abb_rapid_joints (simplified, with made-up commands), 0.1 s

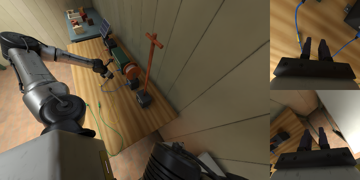R joints 121 10 -94 138 98 -94 150, 296 -30 337, 43 -21 -88, -44 -90 0, 23. L joints 63 114 -103 117 64 -32 38, 243 624 87, 37 14 -92, 35 -94 0, 23. Torso joints 503. Base. Head 63 57. Camera 191 62 678, 24 48 -84, 89 -45 0
T_ROB_R: MoveAbsJ [121.1,10.5,-93.8,137.8,98.4,-93.8,150.2], v10, fine, tool0;
T_ROB_R: g_MoveTo 22.8;
T_ROB_L: MoveAbsJ [62.6,114.1,-102.6,117.0,64.0,-31.6,38.5], v10, fine, tool0;
T_ROB_L: g_MoveTo 22.8;
Set_torso [502.6];
Set_base [0.0,0.0,0.0];
Set_head [63.0,57.3];

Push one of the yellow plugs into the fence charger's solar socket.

T_ROB_L: MoveAbsJ [61.7,114.9,-105.3,111.9,65.8,-27.6,39.7], v300, fine, tool0;
Set_base [-0.1,0.0,0.0];
